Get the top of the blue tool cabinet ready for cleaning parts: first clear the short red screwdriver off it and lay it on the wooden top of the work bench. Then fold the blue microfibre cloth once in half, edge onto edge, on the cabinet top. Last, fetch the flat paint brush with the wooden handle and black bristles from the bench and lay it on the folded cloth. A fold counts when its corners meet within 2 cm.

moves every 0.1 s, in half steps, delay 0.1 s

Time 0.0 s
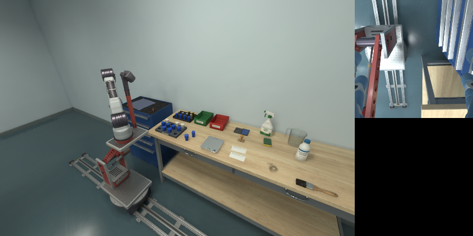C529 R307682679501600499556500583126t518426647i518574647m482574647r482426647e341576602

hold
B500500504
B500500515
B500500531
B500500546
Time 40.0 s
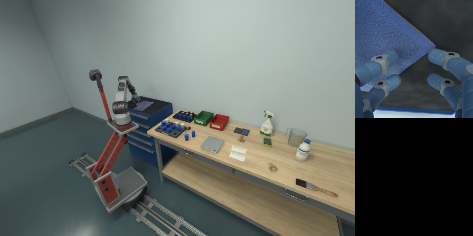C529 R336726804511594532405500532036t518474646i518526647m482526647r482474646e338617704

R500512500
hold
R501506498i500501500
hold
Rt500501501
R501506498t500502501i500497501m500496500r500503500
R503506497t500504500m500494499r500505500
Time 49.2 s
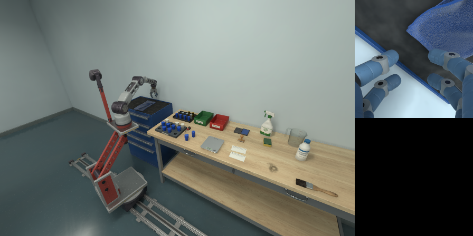C529 R402706804488594532407500464036t518474646i518526646m482526647r482474647e380618699

R498492499
hold
hold
R478504479500514500500t500498500i500502500m500502500r500498500
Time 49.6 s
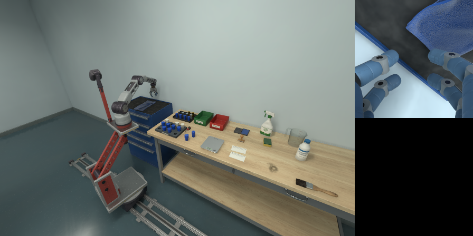C529 R401703804488594532407500464036t518474646i518526646m482526647r482474647e380616699

R455508454500530500500t500495500i500506500m500506500r500495500
R430508428500544500500t500491500i500509500m500509500r500491500
R421512417500554500500t500493500i500507500m500507500r500493500
R414514409499558502500
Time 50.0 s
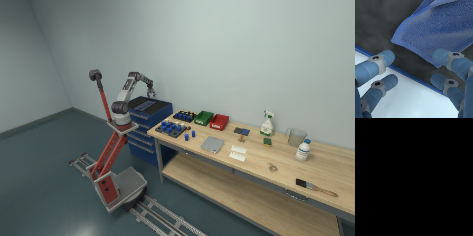C529 R392705794495594534401500485049t518467646i518532647m482532647r482468647e374604694

R410514408499558502500
R417516412499556502500
R419514419499554502500
R427518422499546502500
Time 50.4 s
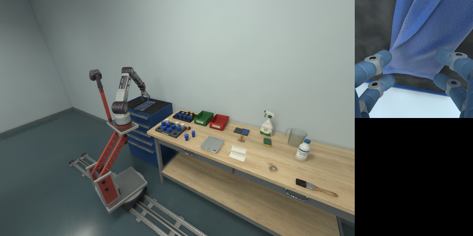C529 R375707776508594534403500524054t518465646i518535646m482535647r482465647e361589684

R430526425499530502500
R437528431499516502500
R450532442
R461528454
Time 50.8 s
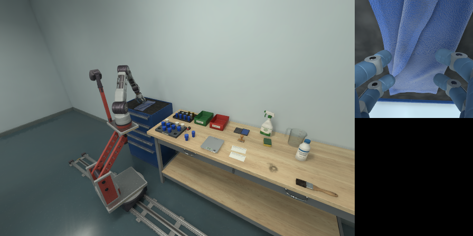C529 R364711763514594532409499541054t518465646i518535646m482535647r482465647e352583680

R472526465
R481518479
hold
R497502497
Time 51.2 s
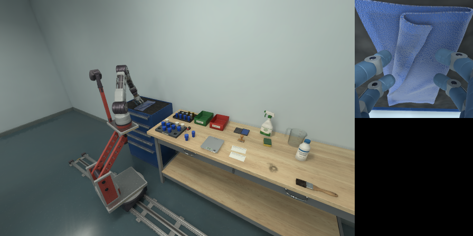C529 R357716756514594531409499542054t518465646i518535646m482535647r482465647e348582679

hold
hold
R501516498490522505500t500497500i500504500m500504500r500496500
R503532497481540510500t500495500i500505500m500505500r500495500
R500546497480540512500m500505500r500495500
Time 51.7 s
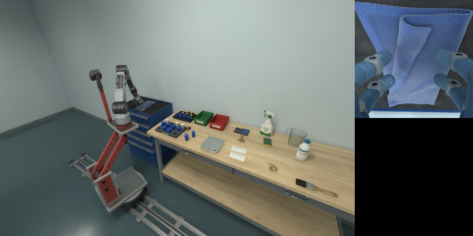C529 R357717755514595529411499546055t518464646i518535646m482535647r482465647e348583680

R501544496486526507500
R501538498493514505500
R503530500i500501500
R507516495500500500500
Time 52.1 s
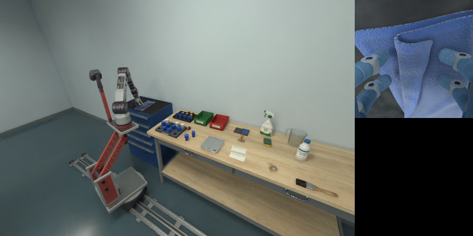C529 R357726754514598516423500563063t518460646i518539646m482540647r482460647e349590686

R512506489
R519500484
R523500482
R525500479
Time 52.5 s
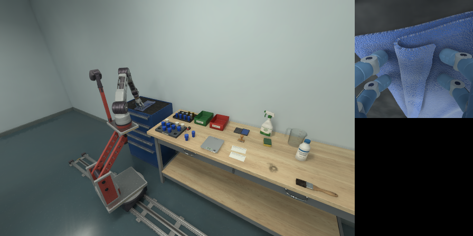C529 R359728753514598516423500563064t518460646i518540646m482540647r482460647e350590687

R527500478
R527500478
R527498478
R527498478
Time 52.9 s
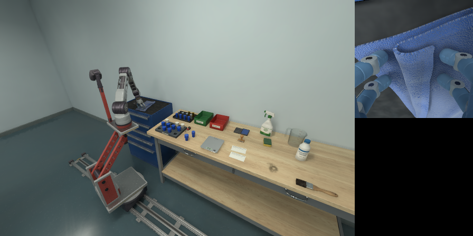C529 R364728748513598516423500563064t518460646i518540646m482540647r482460647e353588685

R528496476
R527492478
R528486476
R528480476
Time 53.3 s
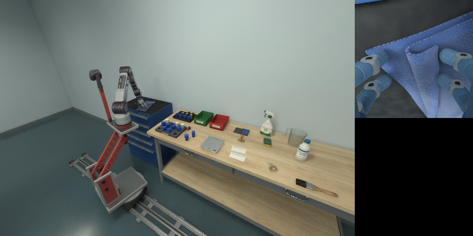C529 R370727744513598516423500563064t518460646i518540646m482540647r482460647e356586683

R529472478
R527462486
R524454497
R526446504
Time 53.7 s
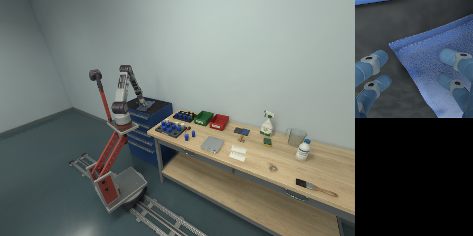C529 R375722740513598516423500563064t518460646i518540646m482540647r482460647e359582678

R526442506
R526444506
R523450504
R519460503
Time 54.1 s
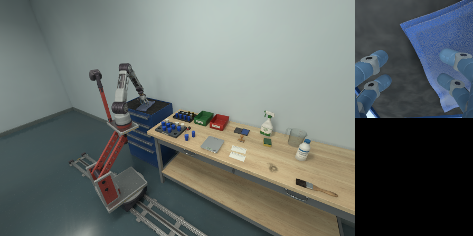C529 R380712740513598516423500563064t518460646i518540646m482540647r482460647e361577671

R514468502
R509482502
hold
hold
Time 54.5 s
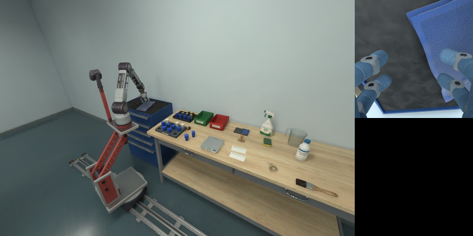C529 R383705741513598516423500563064t518460646i518540646m482540647r482460647e361574668

hold
R511504525501498498500
R524508552503494497500
R538514579505492497500
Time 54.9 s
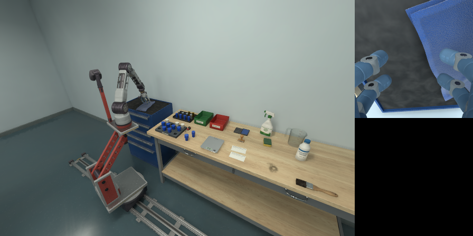C529 R384704742514598516422500563064t518460646i518540646m482540647r482460647e362575668

R543514591505490497500
R548516604507488495500
R550518608507488495500
R552518609510488495500
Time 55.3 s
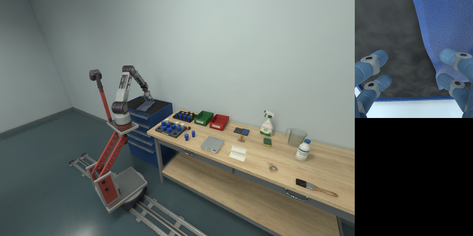C529 R394708763515597521418501557064t518460646i518540646m482540647r482460647e366584679

R552518609508488496500
R550516608510486495500
R550518608510488495500
R548524601507490495500
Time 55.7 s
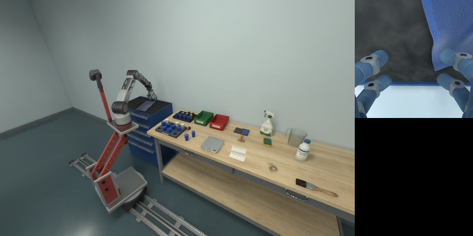C529 R403711782515595526414500550064t518460646i518540646m482540647r482460647e372598690

R544532590505494497500
R534546568504496498500
R527554546
R516556527
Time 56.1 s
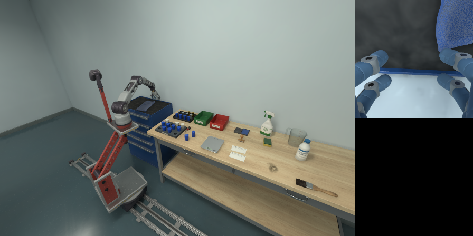C529 R412718801516594530411500546064t518460646i518540646m482540647r482460647e377617700

R510550513
R503538505
R503528503
R502514501
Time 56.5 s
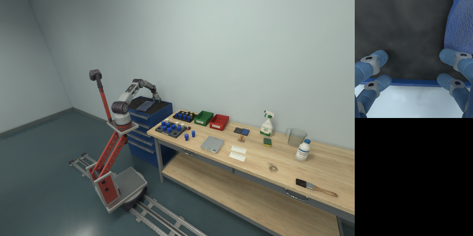C529 R414728804516594530411500546064t518460646i518540646m482540647r482460647e378627704

hold
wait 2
R500502500
R500508500
R500510500
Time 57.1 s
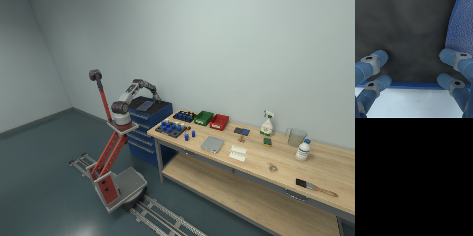C529 R414729804516594531411500546064t518460646i518540646m482540647r482460647e379628704

hold
R500500500i500500501
hold
hold
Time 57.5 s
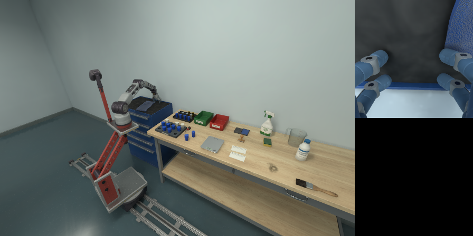C529 R414729804515594531411499546064t518460646i518540646m482540647r482460647e379628704

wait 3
R500480494499504502500t500503500i500496500m500497500r500504500
R501458490499508502500t500505500i500495500m500495500r500505500
R508430475497514503500t500505500i500495500r500505500
R519422459496516505500t500505500i500495500m500495500r500505500
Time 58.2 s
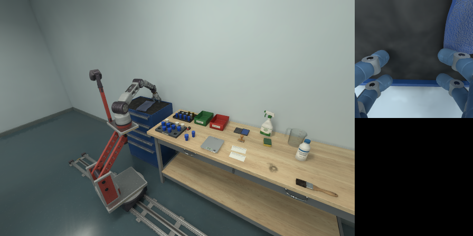C529 R414725803515594530412499548059t518463646i518537647m482538647r482463647e378625703

R541424433496520505500t500502500
R559446414495522506500t500508499i500488498m500488498r500512498
R574472400495524506500t500501500i500499500m500498500r500501500
R579490397496524507500i500501500r500499500
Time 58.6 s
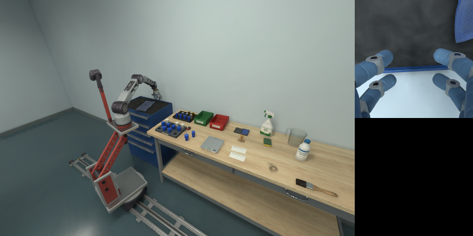C529 R421712791516595526419498559047t518468646i518531646m482532646r482469646e381611695

R581500395496524507500
R582500394495524506500
R583500395495524506500
R581500395495522506500
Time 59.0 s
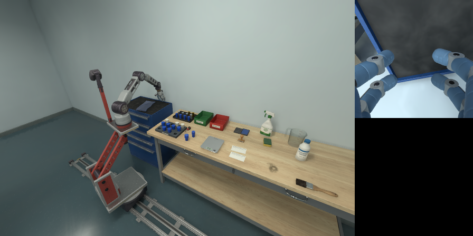C529 R437710770515597521431496572048t518468646i518532646m482532647r482468646e389601685

R582502397495522506500
R581500395495524506500
R582500394495524506500
R581500395496524507500
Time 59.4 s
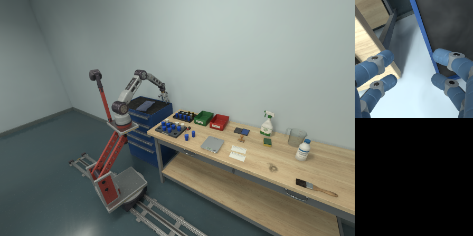C529 R453710749514598516443495582048t518468646i518532646m482532647r482468646e398596676

R582500397496524507500
R583500395496524505500
R582500394495522506500
R582500394495522506500
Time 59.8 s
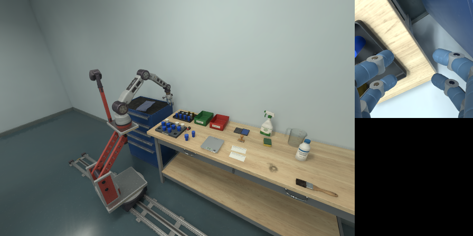C529 R469710728512599511458495590048t518468646i518532646m482532647r482468646e407594666

R582500397495524506500
R581500395495524506500
R581500395496524505500
R582500394496524505500
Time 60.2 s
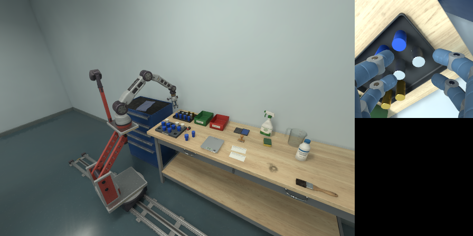C529 R485710707509599507473496596048t518468646i518532646m482532647r482468646e416595656

R582500394495524506500
R581500395496522507500
R578500401498522506500
R573500407496520505500
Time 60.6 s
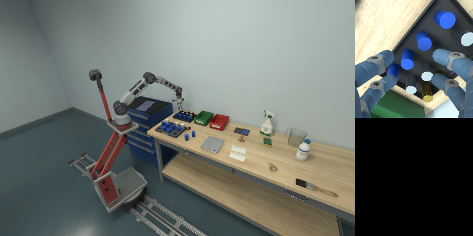C529 R499710688505600503487498599048t518468646i518532646m482532647r482468646e426600647

R565502416496518505500
R556502427496516505500
R545500441497514503500
R535500456499510502500
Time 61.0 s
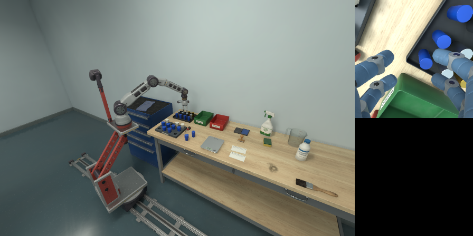C529 R515710668501600501502499600048t518468646i518532646m482532647r482468646e434606639

R519498474499506502500
hold
hold
hold
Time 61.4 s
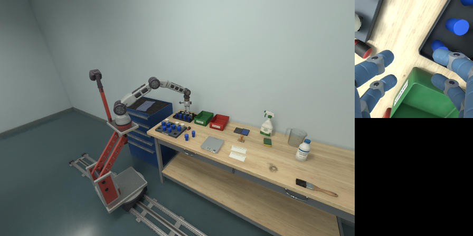C529 R519710662500600500507500600048t518468646i518532646m482532647r482468646e437610636

hold
B500499500
B501496499
B502491497
B503486496
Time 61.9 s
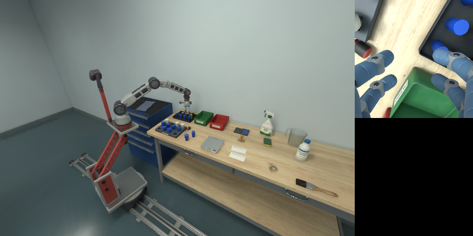C529 R520710662500600500507500600048t518468646i518532646m482532647r482468646e437609635

B504480494
B505475493
B506471491
B507466490
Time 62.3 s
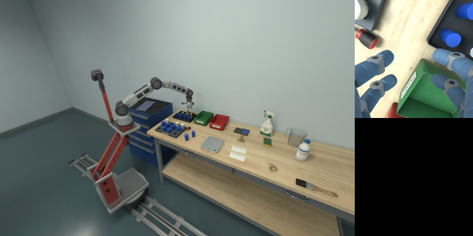C529 R527710655500600500509500600048t518468646i518532646m482532647r482468646e444609630

B508462489
B510457488
B512453486
B513449485
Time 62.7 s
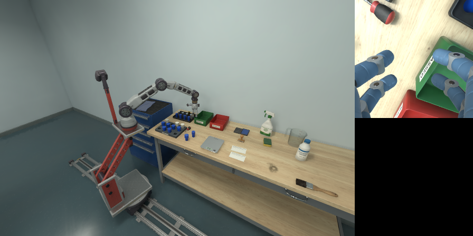C529 R540710642500600500511500599048t518468646i518532646m482532647r482468646e458609617

B514445484
B515442483
B517439482
B519436481
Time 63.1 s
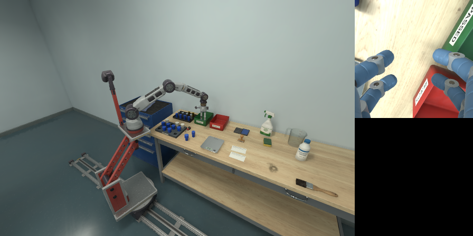C529 R563710619500600500516500599048t518468646i518532646m482532647r482468646e479609600

B521433480
B522430480
B524429479
B525428479
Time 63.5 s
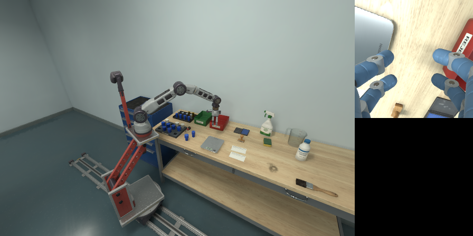C529 R590710592500600500521500598048t518468646i518532646m482532647r482468646e504609577

B527426478
B529425477
B531425477
B532425477
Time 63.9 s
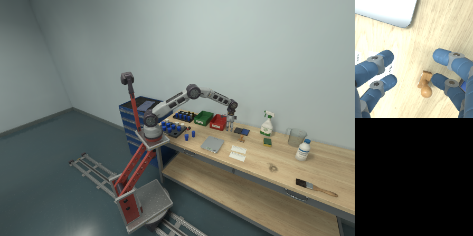C529 R615710565500600500527500596048t518468646i518532646m482532647r482468646e533609552

R500500500 B533425477
B534426477
B535427477
B536429478
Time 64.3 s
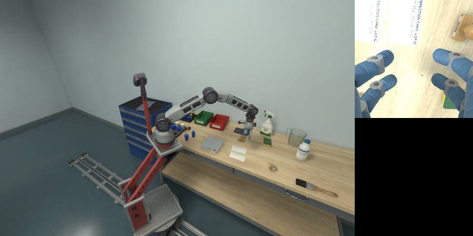C529 R648710528500600500534500594048t518468646i518532646m482532647r482468646e562610525

B536430478
B536432479
B537434479
B537437479
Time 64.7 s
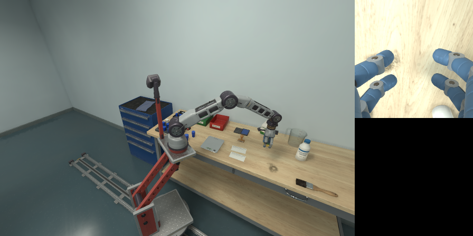C529 R675710497500600500539500592048t518468646i518532646m482532647r482468646e589609499

B536440480
B536443481
B535446482
B533449483
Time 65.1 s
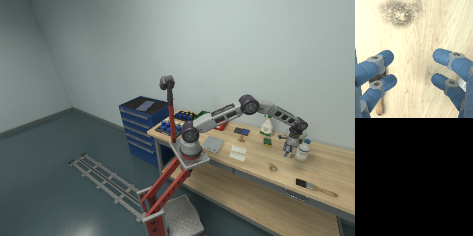C529 R700710469500600500544500590048t518468646i518532646m482532647r482468646e613610476

B532452484
B530456485
B528460486
B526464487
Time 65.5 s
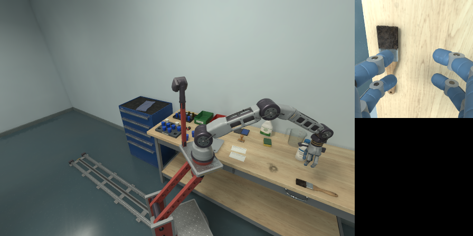C529 R719710446500600500548500588048t518468646i518532646m482532647r482468646e633610457

B524468488
B522472489
B519476491
B515480493
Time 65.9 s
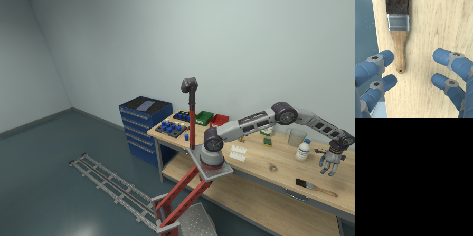C529 R732710429500600500551500586048t518468646i518532646m482532647r482468646e647610443

B512484494
B507492496
B502498497
hold
